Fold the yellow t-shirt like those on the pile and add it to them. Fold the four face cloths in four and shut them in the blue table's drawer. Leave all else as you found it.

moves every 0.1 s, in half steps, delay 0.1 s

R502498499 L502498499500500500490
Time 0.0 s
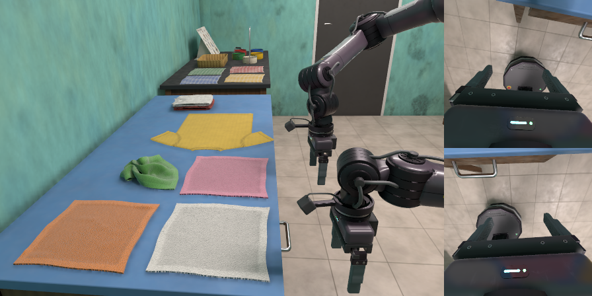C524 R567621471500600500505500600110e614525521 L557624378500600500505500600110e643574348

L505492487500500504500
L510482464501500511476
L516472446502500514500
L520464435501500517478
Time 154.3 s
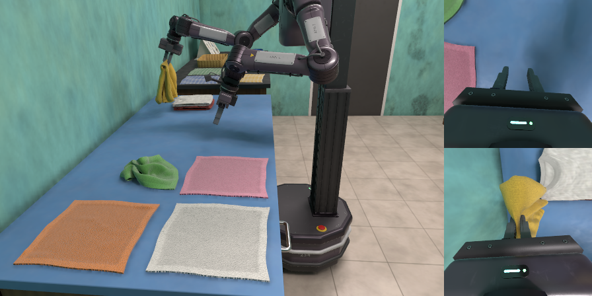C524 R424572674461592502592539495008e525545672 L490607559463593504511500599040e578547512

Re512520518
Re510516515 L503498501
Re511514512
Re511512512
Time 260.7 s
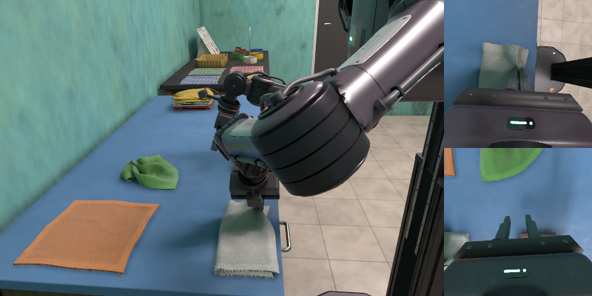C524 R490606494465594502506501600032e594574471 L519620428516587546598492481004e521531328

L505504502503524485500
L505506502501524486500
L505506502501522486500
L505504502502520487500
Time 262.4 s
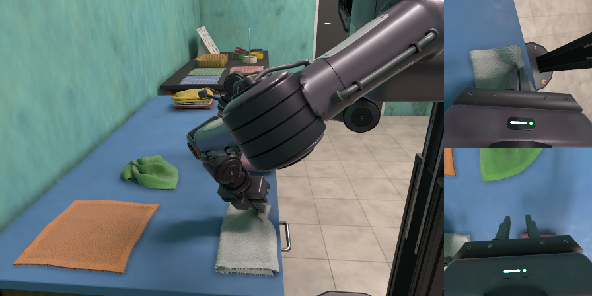C524 R490606495465594501506501600032e594574471 L520622429541582541587478457004e515530339

L503498498500500500522
hold
L504496500
L504496500
L502496499498500501526
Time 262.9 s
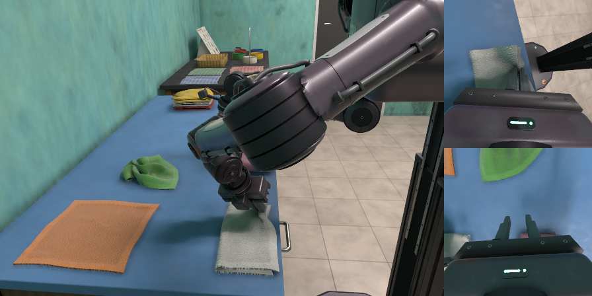C524 R490606494465594502506501600032e594574471 L521622429541582541588478457004e515530338

L500492500496496505500
L499484503491492509530
L496482509488488511500
L490482515487484514522
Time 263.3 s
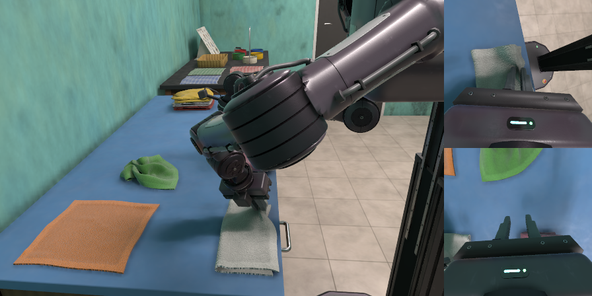C524 R490606494465594502506501600032e594574471 L520619429535585539590480462024e515529338

L489486522484484516500
L487490526482482517505
L486496528482482517500
L486502528483482519505
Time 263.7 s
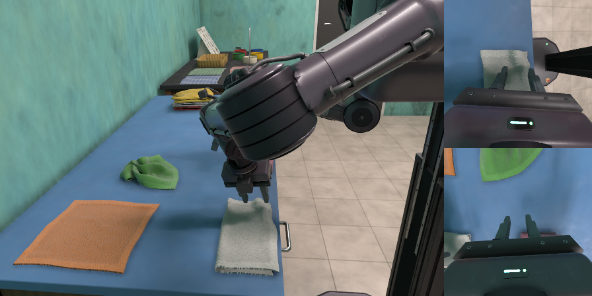C524 R490606495465594502506501600032e594574471 L517617434520593531596487477044e512528344

L487506526484484516500
L489508522485484515503
L492512514487486514500
L495514507488490511500
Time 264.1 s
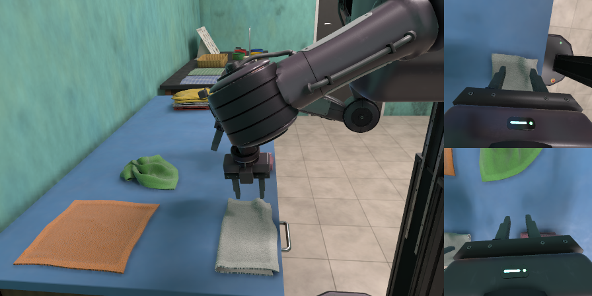C524 R490606495465594501506501600032e594574471 L514619439505598522599497490052e510529355

L497508504
L501502502498498501500
hold
hold
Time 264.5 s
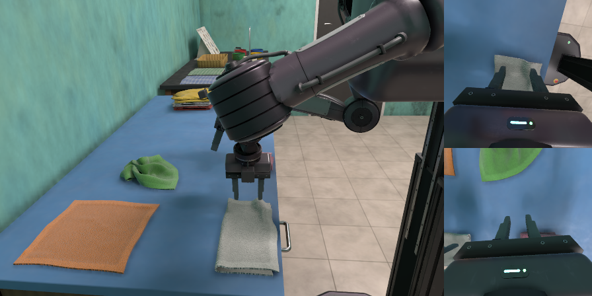C524 R490607495465594501506501600032e594574471 L513620440501598517600500494052e510530358

hold
hold
L501498497
L503500496
L503500496
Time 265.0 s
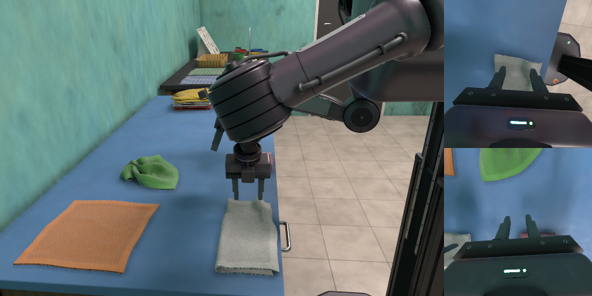C524 R490607495465594501506501600032e594574471 L513620440501598517600500494052e510530357

hold
hold
hold
L501506502
L502520503
